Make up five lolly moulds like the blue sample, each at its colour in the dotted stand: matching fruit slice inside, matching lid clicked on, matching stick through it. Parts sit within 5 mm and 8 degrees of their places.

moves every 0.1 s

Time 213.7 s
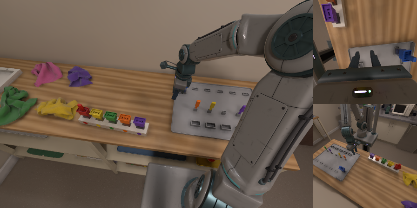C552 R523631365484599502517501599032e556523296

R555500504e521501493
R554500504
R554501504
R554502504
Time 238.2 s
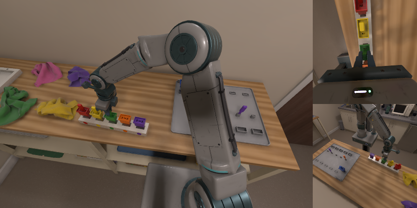C552 R440643349484599502520502598028e517539318

hold
hold
hold
R501499500
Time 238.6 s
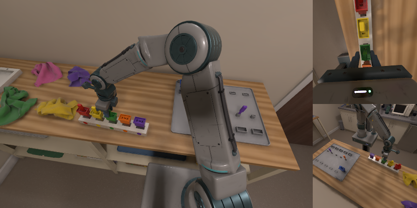C552 R440644349484599502520502598032e518540319

hold
hold
hold
hold
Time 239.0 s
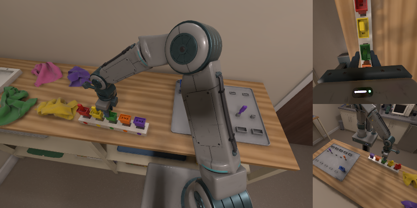C552 R440643349484599502520502598032e518539318

R500496500
R500491500
R500483500
R503478501
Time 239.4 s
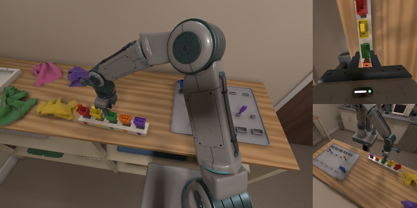C552 R440638349484599502520502598032e519538317

R519477504
R537481508
R550487510500499500500e536485489
R554493511e537487489
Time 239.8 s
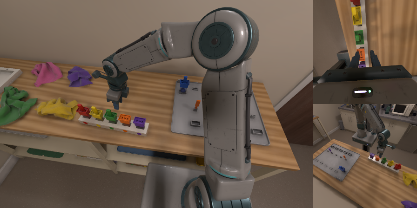C552 R457631353484599502519501598032e530532312

R555497511e535489488
R555498511500499500500
R556499511
R556499511
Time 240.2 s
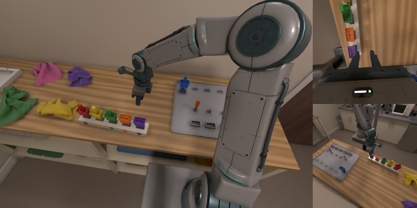C552 R481631357484599502518501598032e544528307

R555500511500499499500
R555500511501499499500
R556500511
R556499510
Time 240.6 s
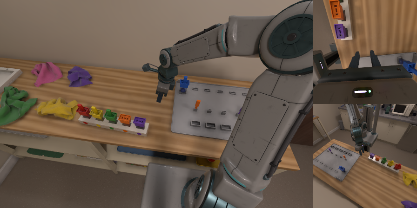C552 R505631362484599502517501598032e555526301

R556499511
R555500511500499499500
R555501511
R556501511
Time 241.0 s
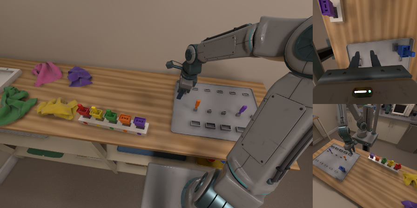C552 R529631366485599502516501599032e565526297

R556502511
R554505511501499499500e526509498
R548511509
R539516507
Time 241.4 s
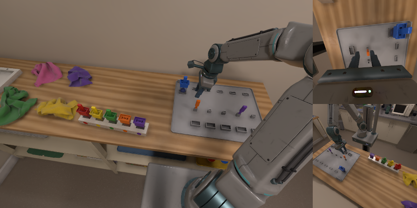C552 R551634371485599502515500599032e575530296

R521519504
R507520502
R500515500
R500508500
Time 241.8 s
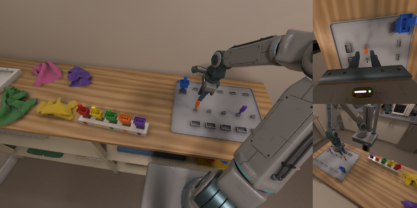C552 R555641371486599502515500599032e580533300

hold
R499501500
hold
hold
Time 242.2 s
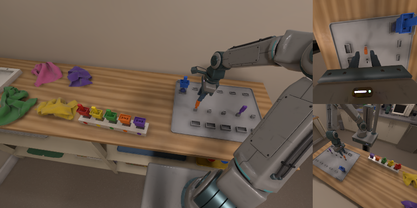C552 R555641372486599502516500599032e580534300

R501507500
R502515501
R502522502
R501525501
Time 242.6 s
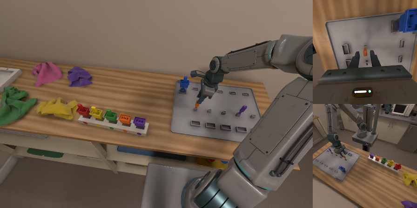C552 R555649372485599502516500599032e581536303

R500520500
R500512500
R500505499500500500500
hold
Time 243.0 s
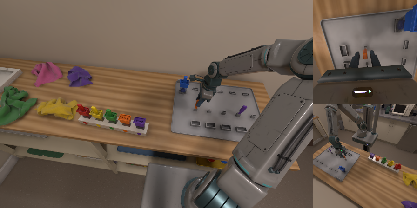C552 R555653372485599502515500599032e582539307

R500500500
R500500500500500500468
hold
hold
hold
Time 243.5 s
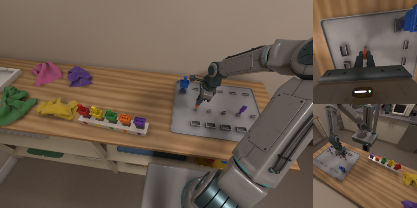C552 R555653372485599502515500599011e582539307

hold
hold
R500495500
R500489500
R500480500
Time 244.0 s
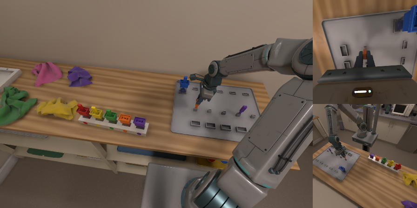C552 R555651372485599502515500599011e582538305

R497473499
R483470495
R466472491
R454477487
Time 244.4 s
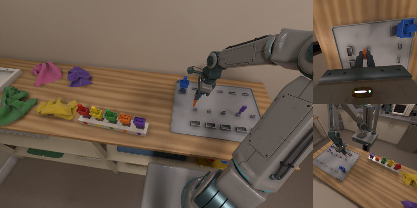C552 R548639370486599502516500599011e576531300

R450482486499501500500
R449485486
R448486485499501501500
R448487485
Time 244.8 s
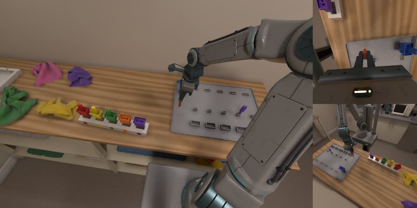C552 R526632364486599502517501599011e564525296

R448488485500501500500
R448488486500501500500
R447487486499501501500
R448487485499501501500e482498503
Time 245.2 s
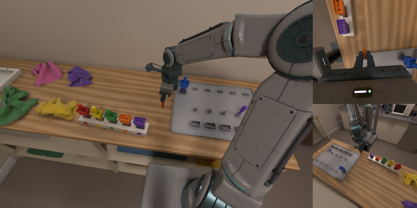C552 R503627357486599502518501598011e554523295

R448488485e482499504
R448489485499501500500e480500505
R448489485e479502507
R448490485e479503509
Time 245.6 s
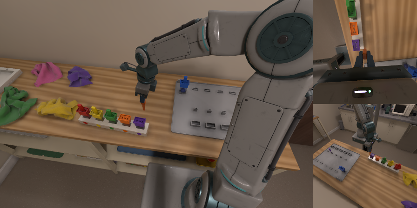C552 R481622351486599501520502598011e545523297

R448493486500501500500e478505511
R454500487
R463507489
R479513494
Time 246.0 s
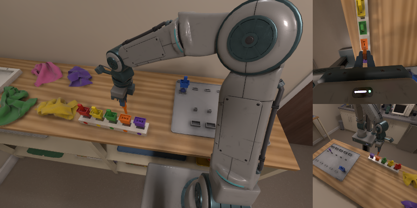C552 R461622345486599501521502598011e536525303

R493516498
R500513500
R501507500
R501503500
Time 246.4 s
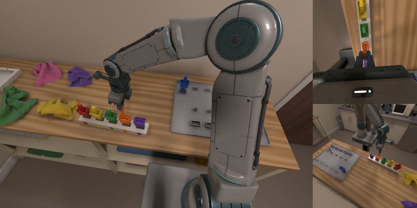C552 R459627345486599501521502598011e534527306

hold
R500501500
hold
hold
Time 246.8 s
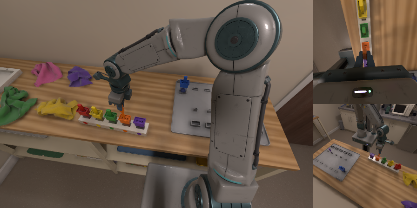C552 R459628345486599501521502598011e533527306

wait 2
R501503501
R502508501
R502510501
R501509500
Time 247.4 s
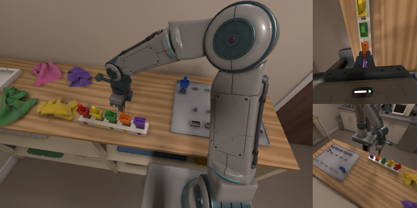C552 R459630345486599501521502598011e533528307

R500507500
R500506500
R500504500
hold
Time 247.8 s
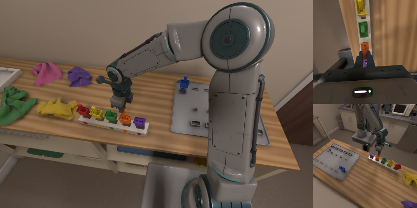C552 R459633345486599501521502598011e533529308

hold
hold
R500505500
R500511499
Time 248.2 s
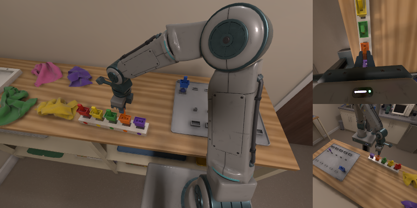C552 R459635346486599502521502598011e532529309

R500518499
R501522499
R500519500
R500511500
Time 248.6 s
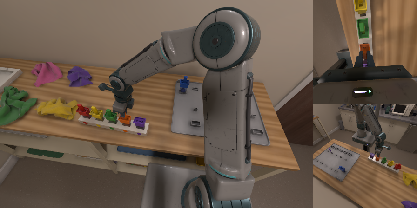C552 R459643345485599501521502598011e530532312

R501505500
hold
hold
R501502499499500499521
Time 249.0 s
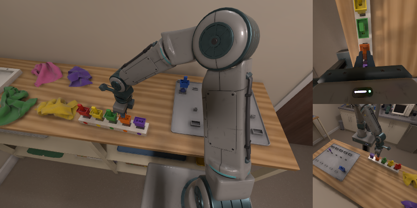C552 R459643345485599502521501598016e530532313

hold
hold
hold
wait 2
R500496500
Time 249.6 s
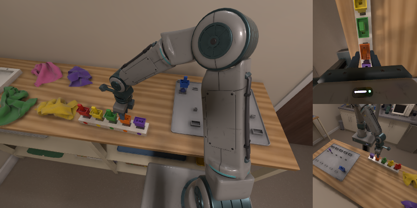C552 R459643345486599501521502598032e530532313

R500491500
R500483501
R503478501
R518478502
